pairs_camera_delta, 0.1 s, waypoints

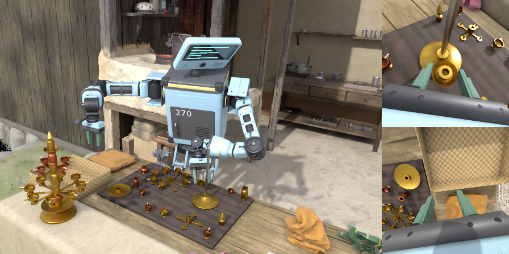R -507 82 1640, -4 94 34, -89 -19 41, 50. L 55 280 1599, 6 89 -45, -99 0 -13, 55. Base. Camera 900, 5 -94 -34

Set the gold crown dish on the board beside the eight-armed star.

R: position x=+1 y=+1 z=-1 rotation rx=-0.1 ry=-0.3 rz=+0.1 | L: position x=-29 y=+2 z=-9 rotation rx=+0.1 ry=-1.4 rz=-0.4 grip=-10 | base forward=+0 left=+0 turn_left=-0.1
